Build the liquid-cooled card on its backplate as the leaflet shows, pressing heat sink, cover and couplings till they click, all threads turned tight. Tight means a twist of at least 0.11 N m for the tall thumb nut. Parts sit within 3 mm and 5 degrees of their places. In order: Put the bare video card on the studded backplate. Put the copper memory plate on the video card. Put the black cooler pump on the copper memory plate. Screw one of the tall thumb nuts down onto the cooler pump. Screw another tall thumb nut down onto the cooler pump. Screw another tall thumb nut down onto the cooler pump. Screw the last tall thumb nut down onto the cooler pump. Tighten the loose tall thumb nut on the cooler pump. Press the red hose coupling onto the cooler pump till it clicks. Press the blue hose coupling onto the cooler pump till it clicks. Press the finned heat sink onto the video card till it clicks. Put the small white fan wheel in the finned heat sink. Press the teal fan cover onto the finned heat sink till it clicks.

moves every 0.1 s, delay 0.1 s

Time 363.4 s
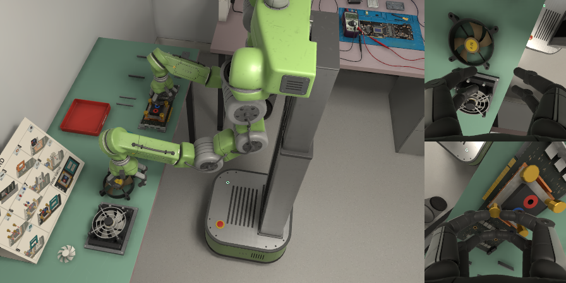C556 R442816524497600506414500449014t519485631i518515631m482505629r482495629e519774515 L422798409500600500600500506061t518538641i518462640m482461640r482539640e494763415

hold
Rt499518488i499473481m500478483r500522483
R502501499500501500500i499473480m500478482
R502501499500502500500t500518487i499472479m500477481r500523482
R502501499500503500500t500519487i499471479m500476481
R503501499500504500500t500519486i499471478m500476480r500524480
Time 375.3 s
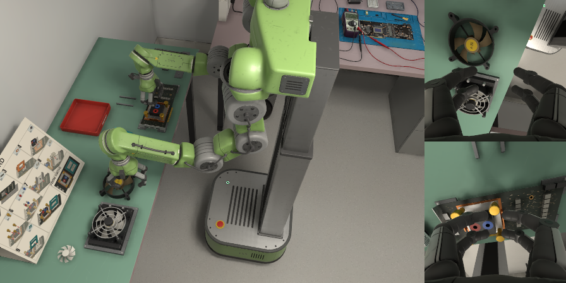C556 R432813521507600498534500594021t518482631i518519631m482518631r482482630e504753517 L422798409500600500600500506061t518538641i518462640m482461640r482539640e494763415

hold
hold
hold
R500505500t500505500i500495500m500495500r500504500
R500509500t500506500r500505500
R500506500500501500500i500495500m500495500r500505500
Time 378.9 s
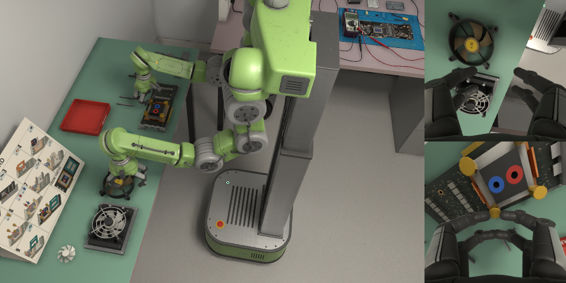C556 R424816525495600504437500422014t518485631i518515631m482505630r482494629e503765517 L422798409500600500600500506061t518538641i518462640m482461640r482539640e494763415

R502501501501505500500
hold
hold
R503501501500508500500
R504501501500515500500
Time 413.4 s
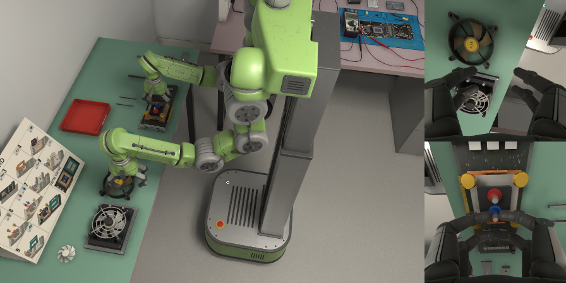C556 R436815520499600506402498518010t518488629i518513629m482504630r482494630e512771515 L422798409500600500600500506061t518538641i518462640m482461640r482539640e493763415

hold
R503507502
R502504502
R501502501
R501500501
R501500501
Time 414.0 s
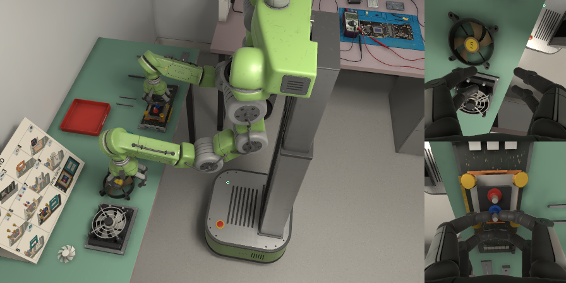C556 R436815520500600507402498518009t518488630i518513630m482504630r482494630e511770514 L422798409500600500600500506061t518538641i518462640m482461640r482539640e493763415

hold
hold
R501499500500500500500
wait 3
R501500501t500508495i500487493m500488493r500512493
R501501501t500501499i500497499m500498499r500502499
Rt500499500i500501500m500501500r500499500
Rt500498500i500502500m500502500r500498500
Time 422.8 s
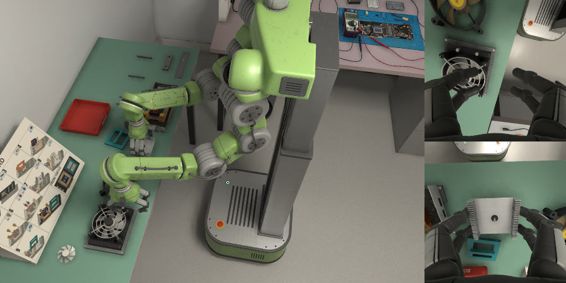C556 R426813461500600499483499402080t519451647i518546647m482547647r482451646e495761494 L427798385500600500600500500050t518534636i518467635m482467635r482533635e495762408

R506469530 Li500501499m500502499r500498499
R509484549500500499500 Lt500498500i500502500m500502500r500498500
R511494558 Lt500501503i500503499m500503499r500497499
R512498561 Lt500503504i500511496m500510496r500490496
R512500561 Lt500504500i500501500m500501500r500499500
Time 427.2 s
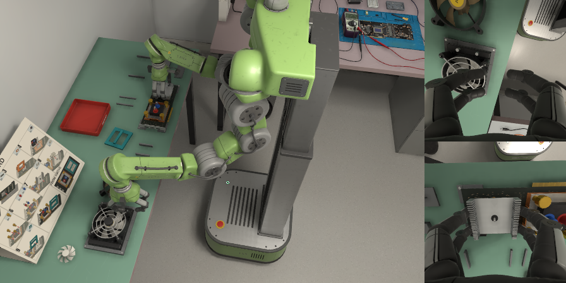C556 R440816540500600499483499402080t519451647i518546647m482547647r482451646e514766520 L427797385500600500600500500034t518525631i518475631m482475631r482525631e495762408

R501504500
R501503500
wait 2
R502502501
R502504501
R503506501
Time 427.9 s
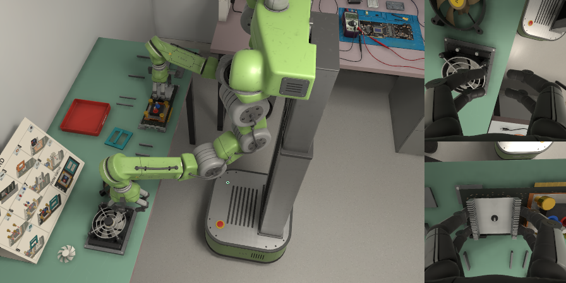C556 R440818540500600500483500402080t519451647i518546647m482547647r482451646e514767520 L427797384500600500600500500034t518525631i518475631m482475631r482525631e495762408

R503507501
hold
hold
R503509501
R503511501
R504512501
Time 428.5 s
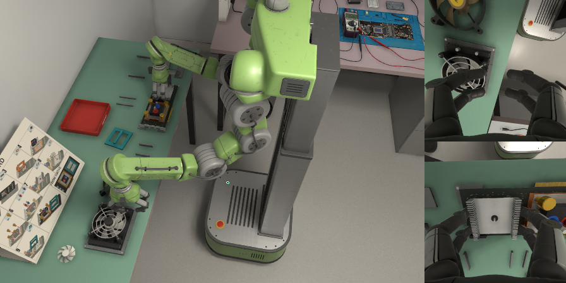C556 R440818540499600500483500402080t519451647i518546646m482547646r482451646e514767520 L427798384500600500600500500034t518525631i518475631m482475631r482525631e494762408

R504513501
R504514501
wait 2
R505515502
R505517502
R505518502
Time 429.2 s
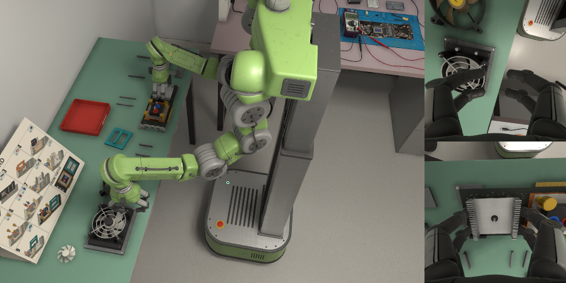C556 R440818540498600500483500402080t519451647i518546646m482546646r482451646e514768520 L427797384500600500600500500034t518525631i518475631m482475631r482525631e494762408

R505519502
hold
hold
R504514501
R503509501
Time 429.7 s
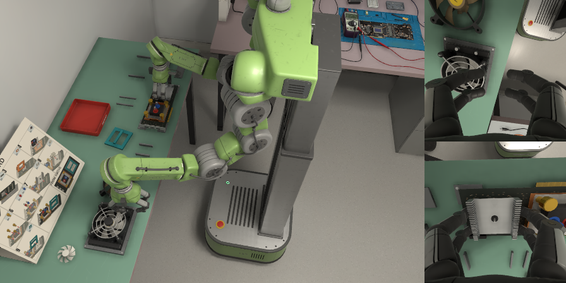C556 R440818540498600500483500402080t519451647i518546646m482547646r482451646e514768520 L427797384500600500600500500034t518525631i518475631m482475631r482525631e494762408

R502504500
R501500500
R501499500
hold
hold
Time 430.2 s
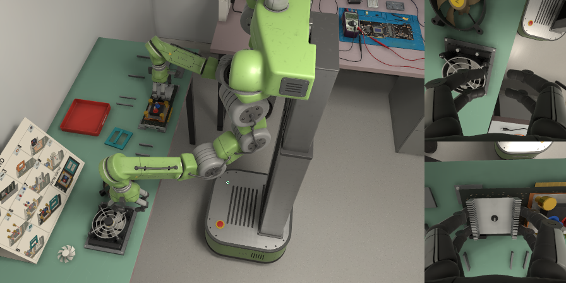C556 R440818540500600500483500402080t519451647i518546646m482546646r482451646e514767520 L426797385500600500600500500034t518525631i518475631m482475631r482525631e494762408

hold
Rt500519499i500469495m500468495r500535495
Rt500506500i500489500m500489500r500512500
Rt500499500i500501500m500501500r500499500
Rt500499500i500501500m500501500r500499500
Rt500499500i500502500m500502500r500499500
Rt500498500i500502500m500502500r500499500
Rt500496500i500506500m500506500r500496500
Rm500505500
Rt500499500i500504500r500498500
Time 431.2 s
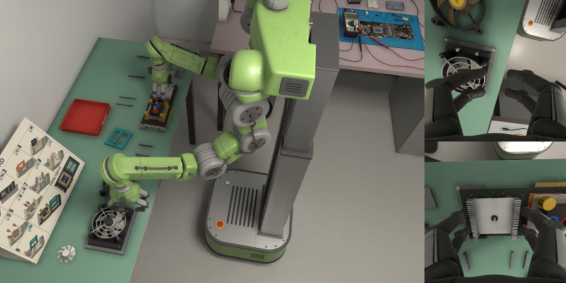C556 R440818540500600500483500402088t519447647i518550647m482551647r482447646e514767520 L427797384500600500600500500034t518525631i518475631m482475631r482525631e495762408

Ri500501500m500501500
Rr500501500
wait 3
R501491500e497503501
R501482500
R501472499
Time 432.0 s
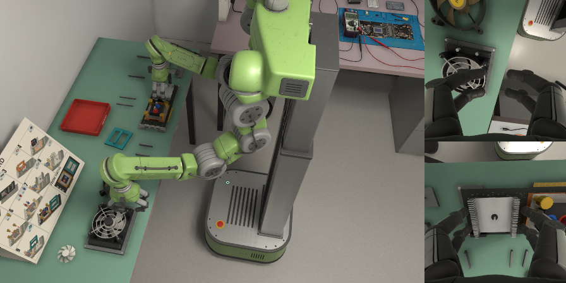C556 R440816540500600500483500402093t519446647i518554647m482554647r482446646e514768520 L427798385500600500600500500034t518525631i518475631m482475631r482525631e495762408

R501467499
R501470500
R501478500
R501489500
hold
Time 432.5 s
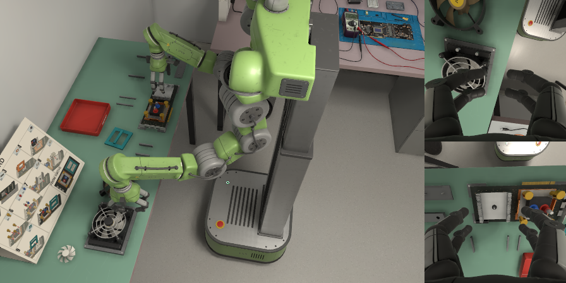C556 R440801539499600500483500402093t519446647i518554647m482554647r482446646e512762521 L427797384500600500600500500034t518525631i518475631m482475631r482525631e494762408

hold
R501499501
hold
B503500500
B513500500
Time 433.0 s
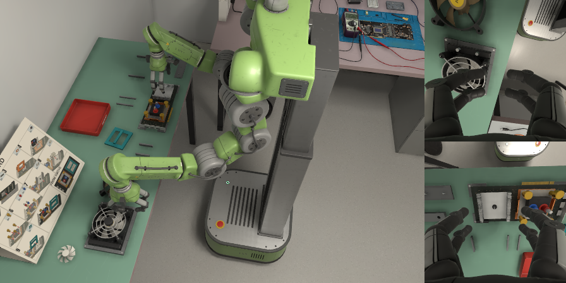C556 R440801540500600500483500402093t519446647i518554647m482554647r482446646e511762521 L427797385500600500600500500034t518525631i518475631m482475631r482525631e494762408

B525500501
B536499501
B543499501
B545499501
B541499501
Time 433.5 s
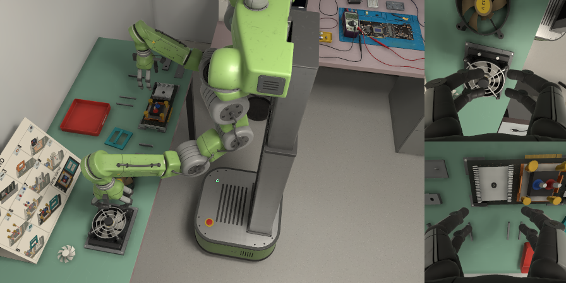C556 R423801543500600500483500401093t519446647i518554647m482554647r482446646e497762524 L410797387500600500600500500034t518525631i518475631m482475631r482525631e480762411

B533499501
B521500501
B508500500
R505497499
hold
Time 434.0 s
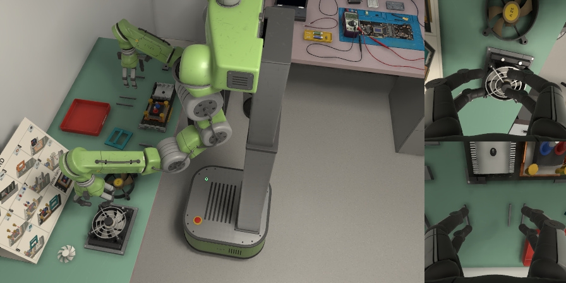C556 R410801545500600500483500401093t519446647i518554647m482554647r482446646e482762526 L397798390501600500600499501034t518525631i518475631m482475631r482525631e466762414

hold
hold
hold
hold
hold
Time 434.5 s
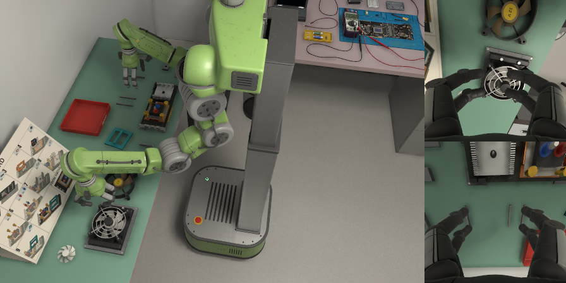C556 R410801545500600500483500401093t519446647i518554647m482554647r482446646e482762527 L397798390501600500600499501034t518525631i518475631m482475631r482525631e465762414

hold
hold
L493500489499502500500
L483501477499505500500e481493489
L474502464498508500500e473488483
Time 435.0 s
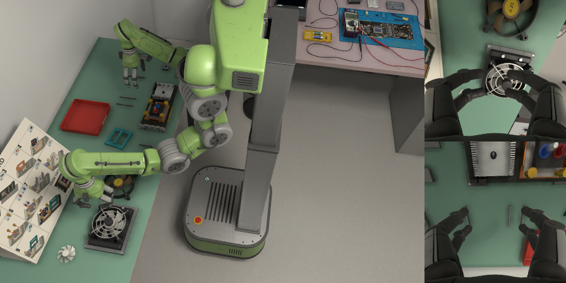C556 R411801545500600500483500401093t519446647i518554647m482554647r482446646e482762527 L396798386500600499600500498034t518525631i518475631m482475631r482525631e464762413

L468502455498510501500e468487478
L466502451497511501500
L466501450497511502500
L466502451497511502500
L468505454497510502500
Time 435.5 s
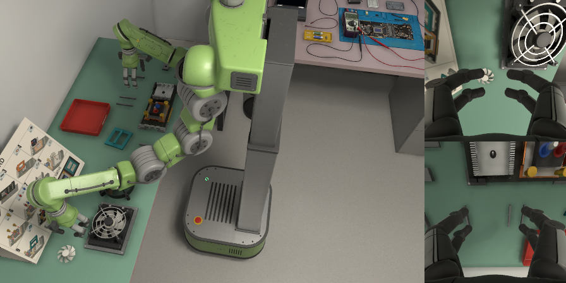C556 R410801545500600500483500401093t519446647i518554647m482554647r482446646e482762527 L377800361500600496598499479034t518525631i518475631m482475631r482525631e446755400

L475513464497508502500
L484523476498505502500
L493528489498503502500
L498527497
L501524501
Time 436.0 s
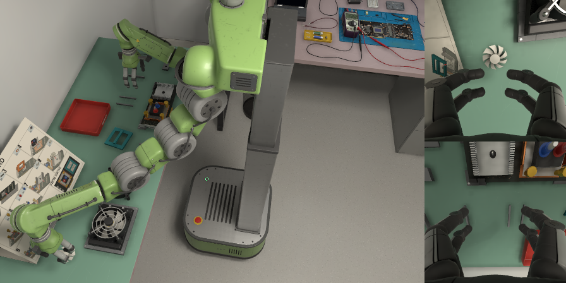C556 R410801545500600500483500401093t519446647i518554647m482554647r482446646e482762527 L367809347499600494595499469034t518525631i518475631m482475631r482525631e435748390

L501519502
L501512501
L501505500
hold
L502500501
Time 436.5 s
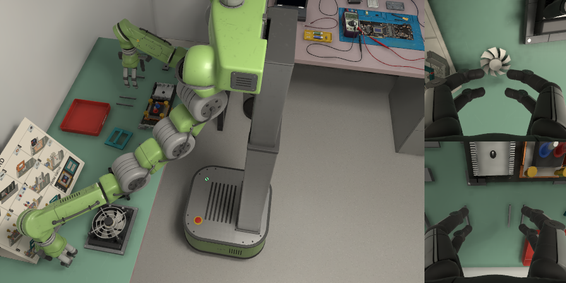C556 R410801545500600500483500401093t519446647i518554647m482554647r482446646e482762527 L367818347498600493595500469034t518525631i518475631m482475631r482525631e435750390

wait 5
L501498501
hold
hold
hold
L501505502e499508501
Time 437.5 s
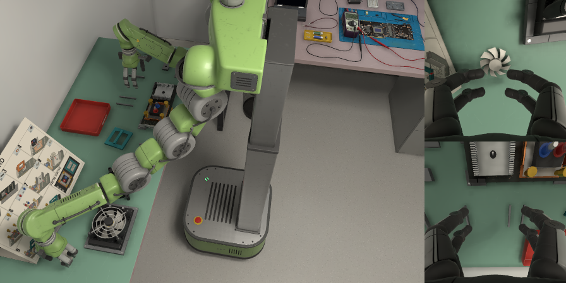C556 R410801545500600500483500401093t519446647i518554647m482554647r482446646e482762526 L367818347498600493595500469034t518525631i518475631m482475631r482525631e435750390

L501511503
L501513503
L500510502
L502507502
hold
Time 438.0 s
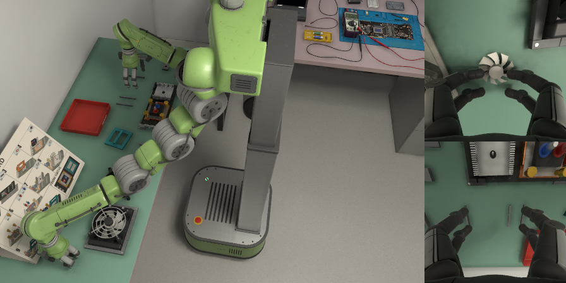C556 R410801545500600500483500401093t519446647i518554647m482554647r482446646e482762527 L367825348498600493595500469034t518525631i518475631m482475631r482525631e435753391

hold
L501492501
L501485501
L501483501
L501485501
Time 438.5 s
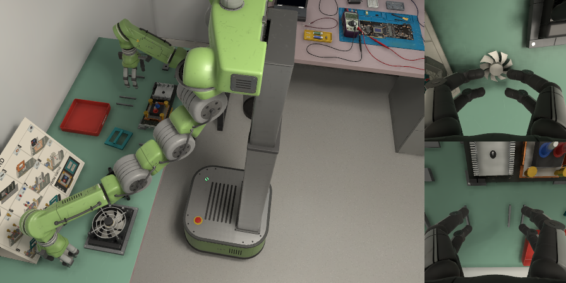C556 R410801545500600500483500401093t519446647i518554647m482554647r482446646e482762527 L367821348498600493595500469034t518525631i518475631m482475631r482525631e436753391

L501490501
L501495501
L501496501
hold
hold
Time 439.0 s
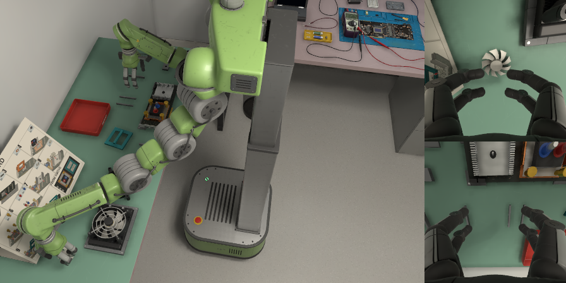C556 R410801545500600500483500401093t519446647i518554647m482554647r482446646e482762527 L367817348498600493595500469034t518525631i518475631m482475631r482525631e436752391

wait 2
L502506500
L502513499
L502516499
L501514500
L501508501
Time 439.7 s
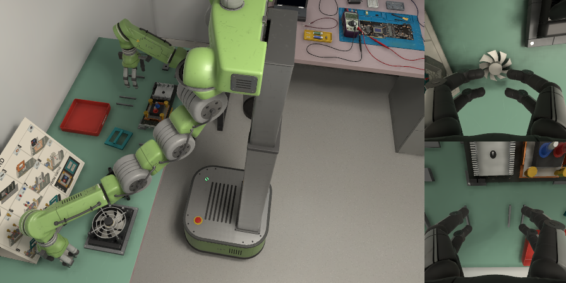C556 R410801545500600500483500401093t519446647i518554647m482554647r482446646e482762527 L367822347498600493595500469034t518525631i518475631m482475631r482525631e435752391

hold
hold
hold
L502499501t500495500i500505500m500505500r500495500
hold
Li500505500m500505500r500495500
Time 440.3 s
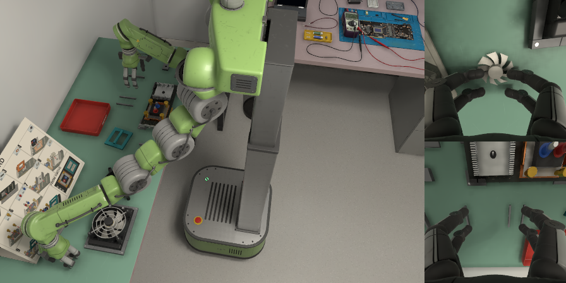C556 R410801545500600500483500401093t519446647i518554647m482554647r482446646e482762527 L367825348498600493595500469032t518524631i518476631m482476631r482524631e435753391

Lt500497500i500505500m500505500r500495500
Li500505500m500505500r500495500
Lt500498500i500505500m500505500r500495500
Lt500499500i500502500m500505500r500495500
Lt500502500i500500499m500505500r500495500
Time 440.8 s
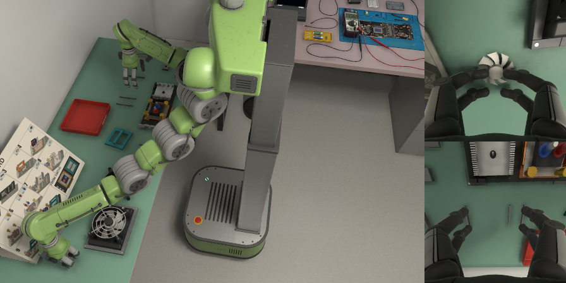C556 R410801545500600500483500401093t519446647i518554647m482554647r482446646e482762527 L367825348498600493595500469020t518519631i518482631m482483631r482517631e435753391

Lm500505500r500495500
Lt500496498i500507497m500504497r500496497
Lt500494498i500508497m500504497r500496497
hold
hold
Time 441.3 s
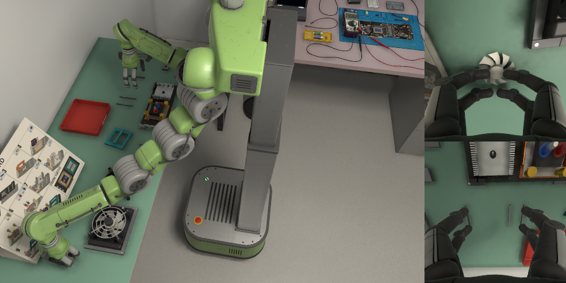C556 R410801545500600500483500401093t519446647i518554647m482554647r482446646e482762527 L367824348498600493595500469018t518519630i518485630m482490629r482510629e435753391

Lt500495498i500508497m500502499r500498499
Lt500494498i500509497m500502499r500498499
Lt500494497i500510496m500503499r500497499
hold
Lt500493497i500511495m500503499r500497499
Lt500492496i500512494m500504498r500496498
hold
Lt500491495i500514493m500505497r500495497
hold
Lt500490495i500515492m500506497r500494497
L501493501t500489494i500516491m500507496r500493496
L502481501
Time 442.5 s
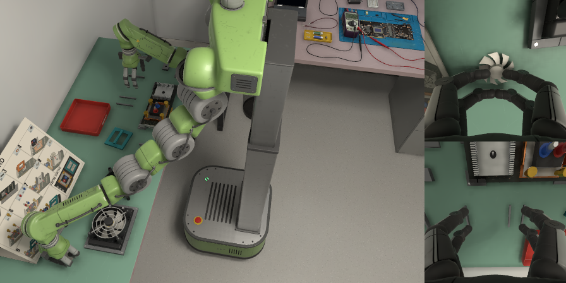C556 R410801545500600500483500401093t519446647i518554647m482554647r482446646e482762527 L367824348498600493595500469017t518518631i518485631m482494627r482506627e435753390

L501467501
L501457501
L506455507501498500500
L513459517501497500500
L522470529501495499500
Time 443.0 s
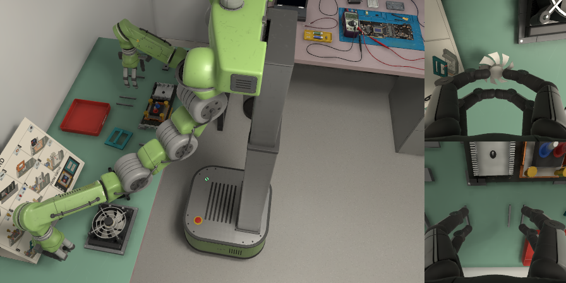C556 R410801545500600500483500401093t519446647i518554647m482554647r482446646e482762527 L368807349497600493595501470017t518518631i518485631m482494627r482506627e437752391

L529484540502492499500
L534493546503491499500
L536496548503491498500
L536497548503491498500
L535497548504491499500
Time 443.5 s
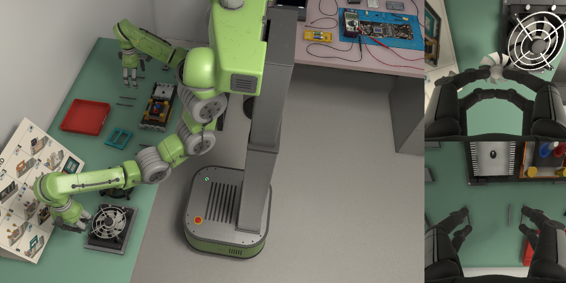C556 R410801545500600500483500401093t519446647i518554647m482554647r482446646e482762527 L384798370498600496599501483017t518518631i518485631m482494627r482506627e451760404

L531497542503492499500
L524498532502494498500
L515499520502496498500
L507500509
hold
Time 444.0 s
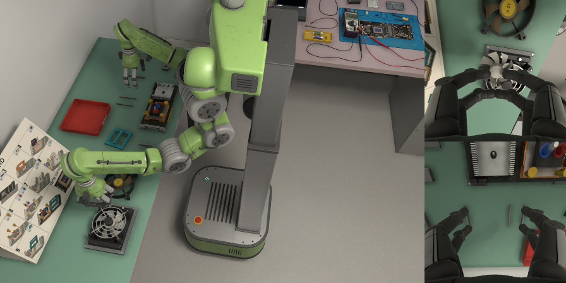C556 R411801545500600500483500401093t519446647i518554647m482554647r482446646e482762527 L398797389499600499600501496017t518518631i518485631m482494627r482506627e466763414

hold
hold
hold
hold
L501500500
Le507482503
